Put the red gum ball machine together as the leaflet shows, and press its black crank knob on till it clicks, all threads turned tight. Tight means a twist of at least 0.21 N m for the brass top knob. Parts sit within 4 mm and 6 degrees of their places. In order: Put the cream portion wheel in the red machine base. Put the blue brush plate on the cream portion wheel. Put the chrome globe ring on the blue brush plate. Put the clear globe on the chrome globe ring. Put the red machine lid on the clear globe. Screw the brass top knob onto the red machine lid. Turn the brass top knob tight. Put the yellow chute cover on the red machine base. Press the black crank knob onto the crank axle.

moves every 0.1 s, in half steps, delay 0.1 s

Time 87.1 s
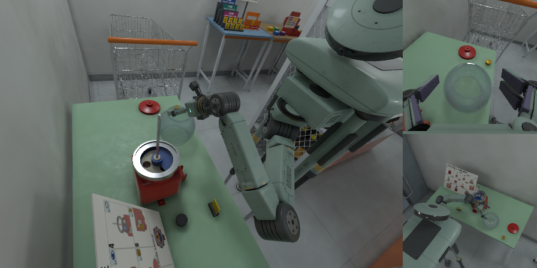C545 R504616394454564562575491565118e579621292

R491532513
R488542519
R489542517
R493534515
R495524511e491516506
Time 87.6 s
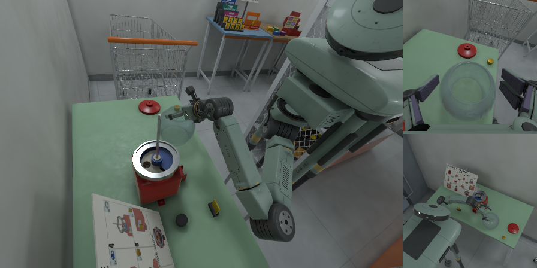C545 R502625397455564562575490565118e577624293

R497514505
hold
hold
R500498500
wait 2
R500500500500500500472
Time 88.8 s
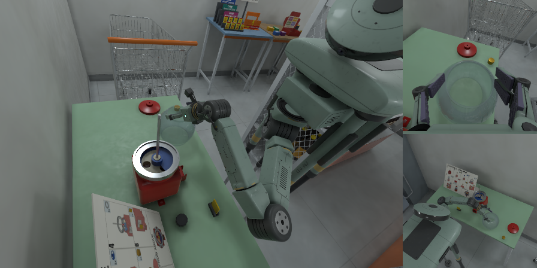C545 R501627398454564562575490565098e576627293

hold
hold
hold
hold
R498474499500496500500
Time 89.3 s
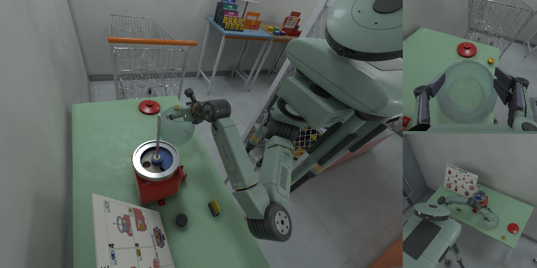C545 R501627398454564562575490565098e576627293

R498444496500492500500
R495412490500486500500
R493398481500480500500
R491390470502476501500
R490390467502476501500
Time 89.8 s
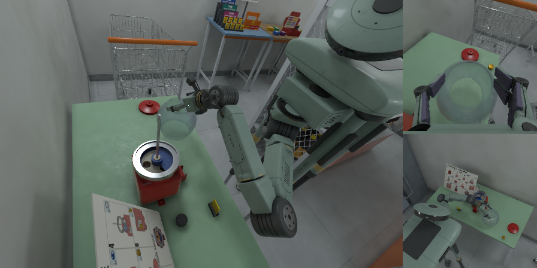C545 R500612396449565557568490572098e573614293

R488394464501476503500
R489394462501476503500
R489394458501476503500
R489398455502478501500
R488398452502476501500
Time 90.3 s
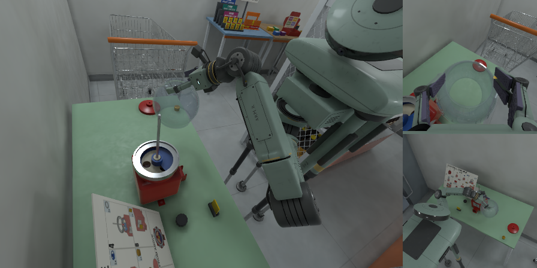C545 R498584386438564545552490585098e576593294

R487398449499476502500e515436514
R489402446499474502500e515438517
R487402442499474502500
R488408438501474503500
R487408430501474503500
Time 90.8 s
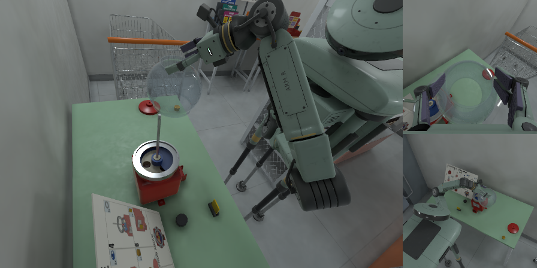C545 R495558373430564530532490594098e580576298

R489416424499474502500e516454520
R488420421500472500500e494468520
R487430413500470500500e494474517
R485442408500470500500e508474514
R486462406499472502500e521478508
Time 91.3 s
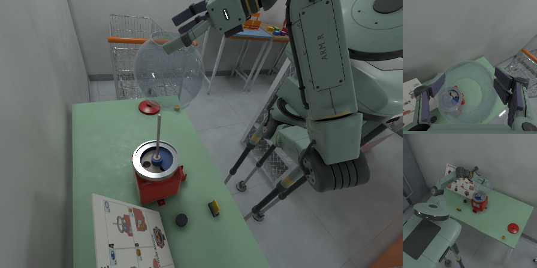C545 R492537353425564513509490599098e582565303

R488480414499474502500e519488503
R493506441499478502500
R495528466500484500500
R499560487
R500584496
